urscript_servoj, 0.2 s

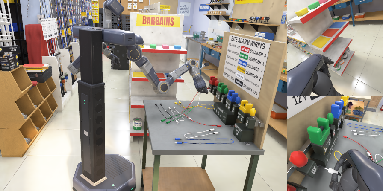R joints 47 43 -28 77 -16 -103 119, 491 -560 129, 47 -23 -85, -69 -70 -19, 0, tips 17 36 106, 18 56 108, 7 45 62, -10 44 55, -23 42 50. L joints 100 46 -77 131 55 -86 30, 376 288 181, 4 -26 -97, -98 -17 0, 72, tips 15 12 123, 15 -106 124, 6 -44 74, -10 -40 66, -21 -39 59. Torso joints 628. Base. Camera -1055 -1277 661, 72 61 -33, 66 -75 5
servoj([0.8152, 0.7558, -0.4941, 1.3404, -0.2813, -1.7903, 2.0764]) # right
rq_move(255) # right
set_thumb([0.017, 0.036, 0.106]) # right
set_index([0.018, 0.056, 0.108]) # right
set_middle([0.007, 0.045, 0.062]) # right
set_ring([-0.010, 0.044, 0.055]) # right
set_little([-0.023, 0.042, 0.050]) # right
servoj([1.7460, 0.8057, -1.3469, 2.2851, 0.9587, -1.4952, 0.5171]) # left
rq_move(64) # left
set_thumb([0.015, 0.012, 0.123]) # left
set_index([0.015, -0.106, 0.124]) # left
set_middle([0.006, -0.044, 0.074]) # left
set_ring([-0.010, -0.040, 0.066]) # left
set_little([-0.021, -0.039, 0.059]) # left
set_torso([0.628])
set_base([0.000, 0.000, 0.0000])

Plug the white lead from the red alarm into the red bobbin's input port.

servoj([0.7846, 0.7628, -0.4857, 1.2962, -0.2740, -1.7665, 2.1096]) # right
set_thumb([0.018, 0.045, 0.101]) # right
set_index([0.020, 0.047, 0.103]) # right
set_little([-0.021, 0.042, 0.051]) # right
servoj([1.7479, 0.8052, -1.3469, 2.2861, 0.9598, -1.4956, 0.5162]) # left
set_index([0.016, -0.106, 0.124]) # left
set_little([-0.022, -0.038, 0.060]) # left
